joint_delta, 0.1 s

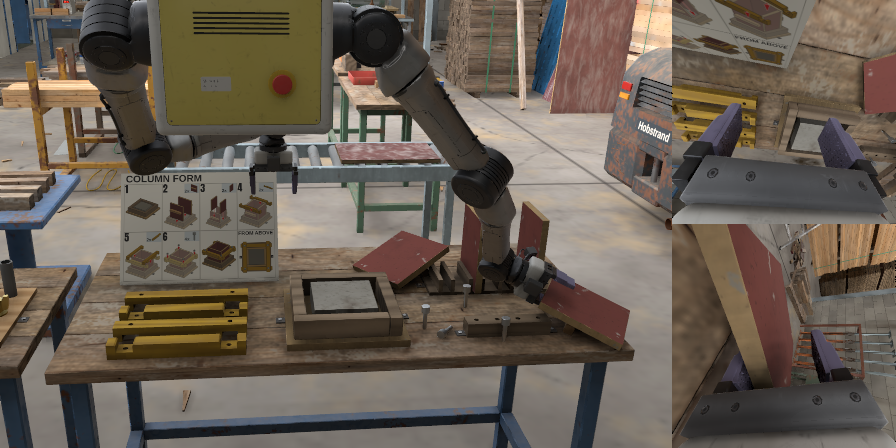R joints 0 43 -32 41 -10 -69 54, 175 -737 75, -29 -88 -38, -19 -33 92, 62. L joints 41 5 -67 86 40 -98 66, 446 -53 266, 0 0 -100, 0 -100 0, 94. Torso joints 591. Camera -1282 -38 826, 93 -10 -36, -10 -100 2

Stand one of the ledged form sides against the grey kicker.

R500500500500500500500460
